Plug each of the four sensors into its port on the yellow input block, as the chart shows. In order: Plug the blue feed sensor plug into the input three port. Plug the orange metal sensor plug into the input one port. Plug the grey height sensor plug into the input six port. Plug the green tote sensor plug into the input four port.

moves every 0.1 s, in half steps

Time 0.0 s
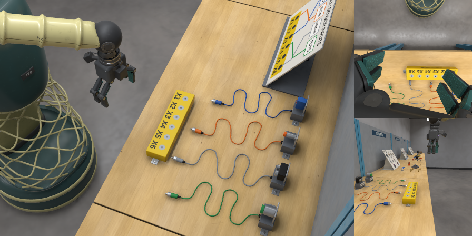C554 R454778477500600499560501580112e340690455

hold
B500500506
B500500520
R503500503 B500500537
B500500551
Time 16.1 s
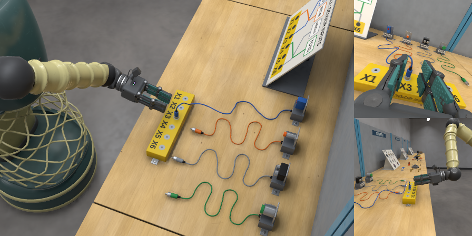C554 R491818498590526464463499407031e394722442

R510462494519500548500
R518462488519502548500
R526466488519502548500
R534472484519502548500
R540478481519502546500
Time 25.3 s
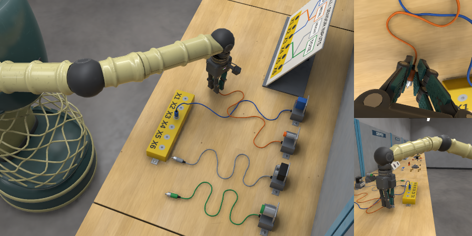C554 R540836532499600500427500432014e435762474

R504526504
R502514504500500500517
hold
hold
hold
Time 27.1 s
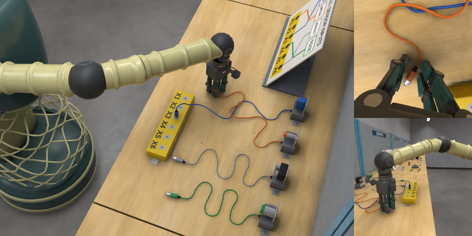C554 R540840532500600500424500435031e436764475

R498500496500522500500
R498500496500526500500
R498500498500524500500
R498500498500518500500
R498500498500510500500
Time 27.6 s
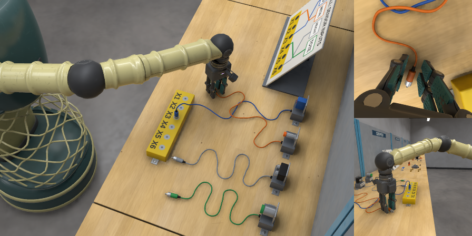C554 R540840531500600500413500450031e435762474

hold
R500500500500502500500
R500500500500502500469
hold
hold
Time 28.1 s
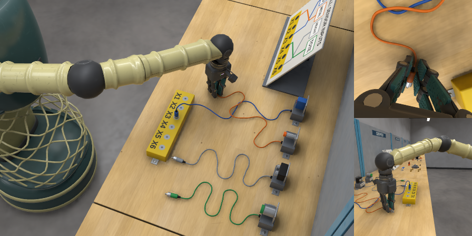C554 R540840531500600500412500452014e435762474

hold
hold
hold
R498478500498498498500
R494456498496498498500
R490438494488494492500
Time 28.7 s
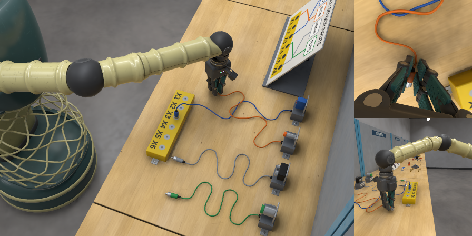C554 R539836531501600499413500451013e434759474

R486434490476488486500
R482434488468482480500
R480438490462480475500
R478444490462480473500
R476450492462480471500
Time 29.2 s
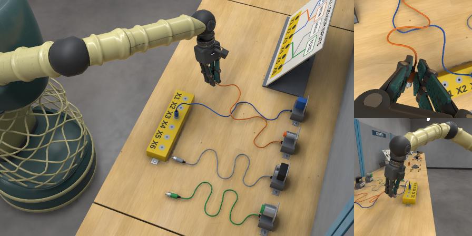C554 R535820528522593472421500438013e425738477

R472454490464480469500
R468456490466480470500
R466462488466478468500
R466468488468478466500
R464476487471480464500
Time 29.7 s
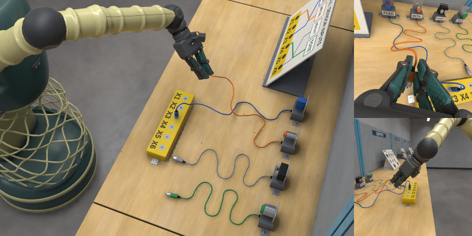C554 R526809524555569453435500424013e411716482

R462480487471480464500
R462488487471480462500
R462494487473480462500
R464504487475480460500
R464514487479480460500
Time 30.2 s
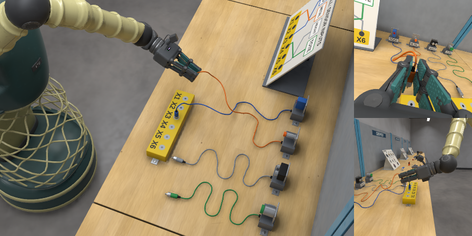C554 R516807520583532453451499413013e403706489

R466526488481480458500
R468536486481482460500
R474552490486488470500e552554501
R482562492492492480500e558572467
R490554492e546564467
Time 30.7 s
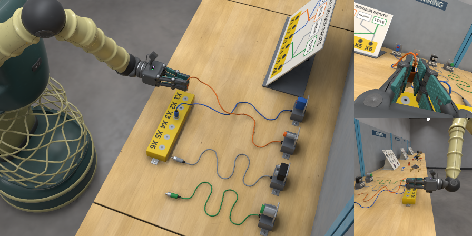C554 R508818518594500465465499407013e413716487

R498538492
R500518500
hold
hold
hold
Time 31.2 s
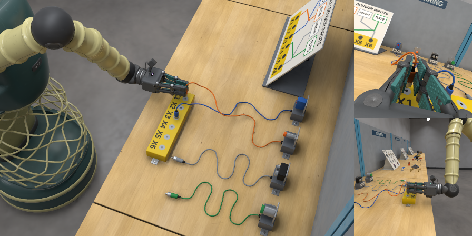C554 R508823517594498465465499406013e417721486

hold
hold
hold
R500500500
R500504500498500498500
R498510500
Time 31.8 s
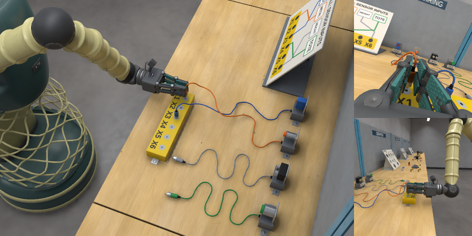C554 R508823517594497465465499406013e417722486

R498512500
R500510500
R500510500
R500512500
R498514502500500500500
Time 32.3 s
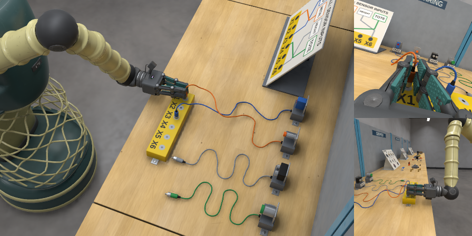C554 R508826516593496464464499407013e419724486

R498514502
R500518502
R500518500
R500516500
R500510502
R500506502
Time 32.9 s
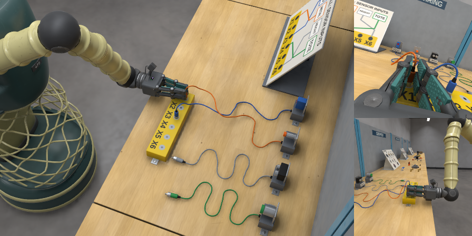C554 R508827516593495464464499407013e421726486

R500504502
R500500502
R500498502e496494504
Re498494504
hold
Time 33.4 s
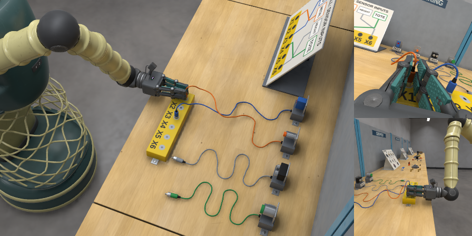C554 R508827516593497464464499407013e420725487

hold
hold
R498498502500500500518
hold
hold
hold
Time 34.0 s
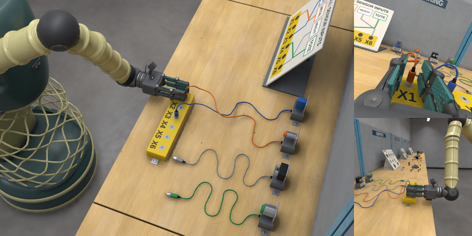C554 R508827517593497464464498407031e420725487

hold
hold
R496498500
R480496506502500502500
R464492511504500506500
R460482509508500516500e464460483
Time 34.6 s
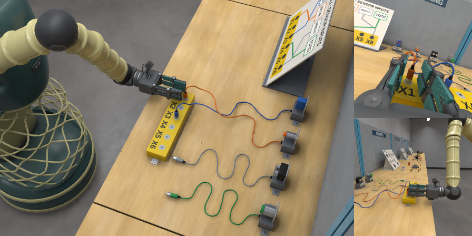C554 R505827517593499464464499407031e418723486

R464476503512500530500
R472472492515502542500
R480472484517502548500
R486470474519500550500
R490470466519500550500e409446441
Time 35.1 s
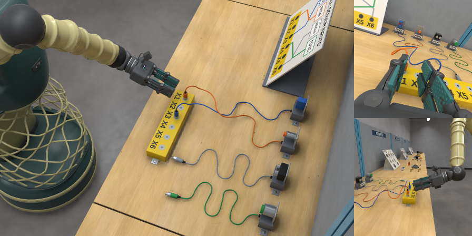C554 R497821516588533465463499407031e399708471

R495470454519502550500
R499472446521502550500
R503474438521502550500e443502415
R505478430521500548500e466544379
R509486418521500550500e482564378
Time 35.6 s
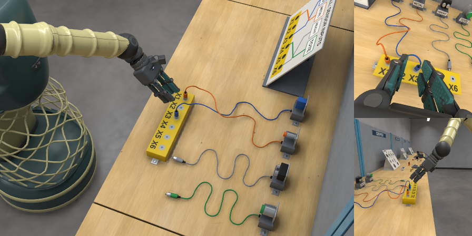C554 R496813502562574474462499407031e381704451

R511492412519502550500e495570398
R511498412519502550500
R513506408519502550500
R515518400519502550500
R516530396519502548500
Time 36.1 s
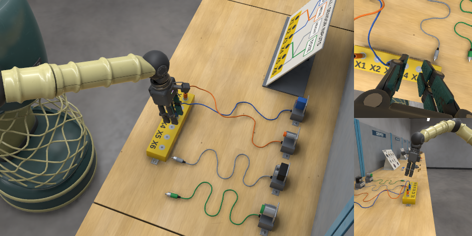C554 R500812476518598493462500408031e384724430

R517546400513500536500
R517564408508500522500
R511570432
R507568458
R504558482
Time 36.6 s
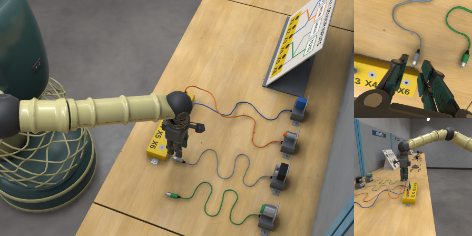C554 R504827455500600501462501408031e391740423

R504550494
R512534494
R522520490
R524506488
R518502492
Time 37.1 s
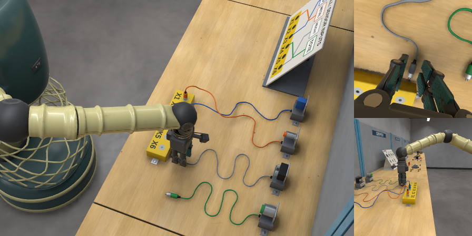C554 R508835453500600500461500408031e395745423

R510500496
R504500500
R502498502
hold
hold
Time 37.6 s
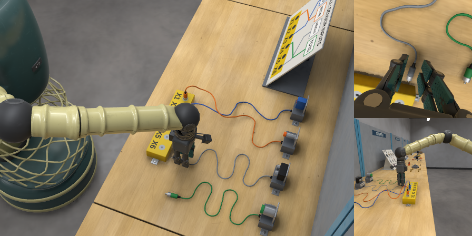C554 R510835452500600500461500408031e396745424

hold
R500500500500500502500
R500500498
R500500498
hold
hold
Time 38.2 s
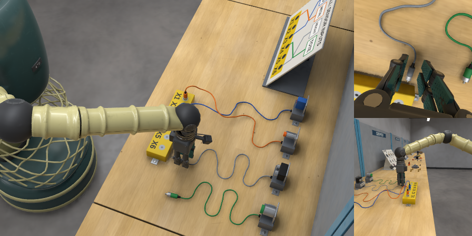C554 R510835452500600500461500408031e397746424

hold
R500508500
R498518500
R498522500
R500520502
R500512502
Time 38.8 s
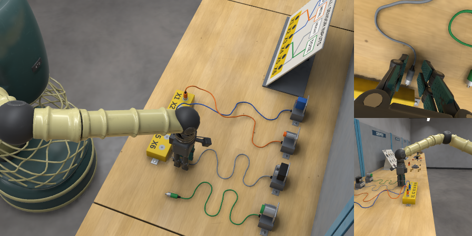C554 R509839452500600500461500408031e397747424

R500506502
hold
R500500500500500500469
hold
hold
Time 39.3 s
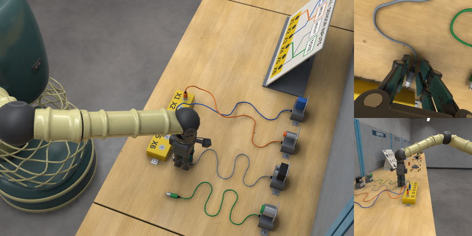C554 R509840452500600500461500408025e397748424

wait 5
R500500502
hold
hold
R500498502
hold
R500496502
R500480502500498498500
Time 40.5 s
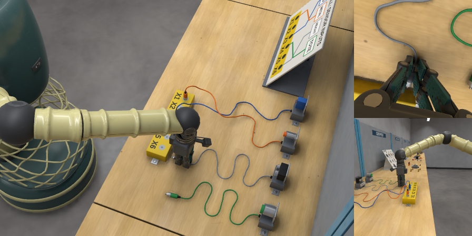C554 R509840452500600500461500408013e398748424

R498458502498498494500
R492442504492500484500
R488434506488500472500
R486436510485500462500
R484444512481498456500
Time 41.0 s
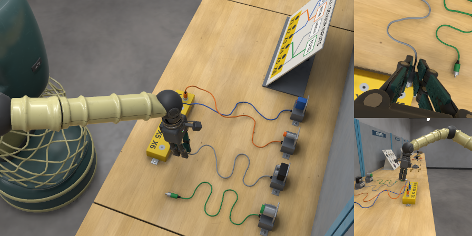C554 R507824454523597490462500407013e386736422

R482452512481498452500
R478454512481500452500
R476460512481500452500
R476466514481498454500e448436525
R476474516483498456500e460454517
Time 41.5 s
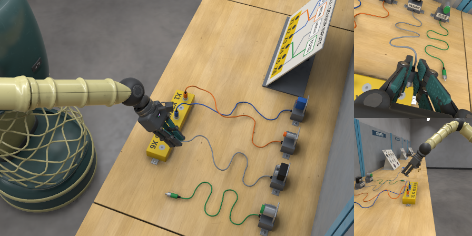C554 R501814456562574475463499407013e369718425

R476478514485498458500
R478486512485500460500
R478490510483500458500
R478494512481500454500
R476498514481500452500
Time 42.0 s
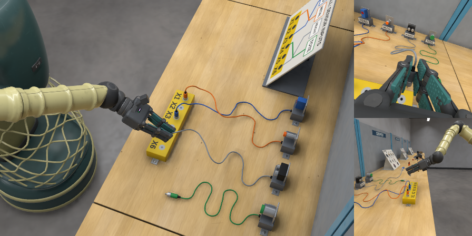C554 R494811460585540466464499407013e364723417

R476508514481498450500
R476516510481500450500
R478526508483500456500
R482540508486500466500
R488546506490500476500
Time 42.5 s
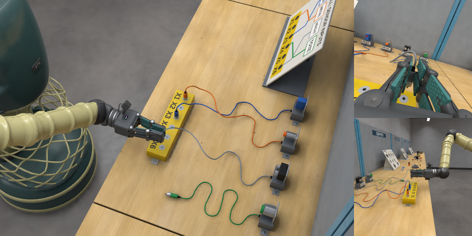C554 R488818463594502465465499406013e373741409

R494542502e536538501
R498528500498502496500e522518504
R500512500
R502502500
hold
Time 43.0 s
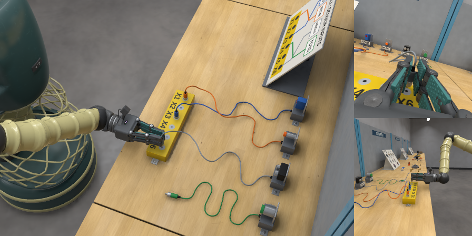C554 R488823463593498464464499407013e378747410

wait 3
R498500498
hold
hold
R500500500
hold
hold
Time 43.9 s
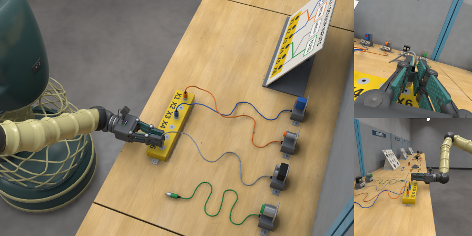C554 R487823463593498464464499407013e378747409

R500504500
R500508500
R500510502
R500512502
R500512500
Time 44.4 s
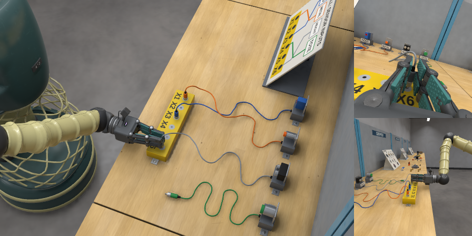C554 R487825463593498464464499407013e379748409

R500510500
R498512500
R498514500
R498516500
R500518500
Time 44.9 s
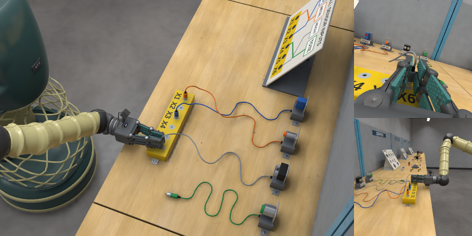C554 R487826463593496464464499407013e380750409

R500518500
hold
R500508500
R500504500
R498500500
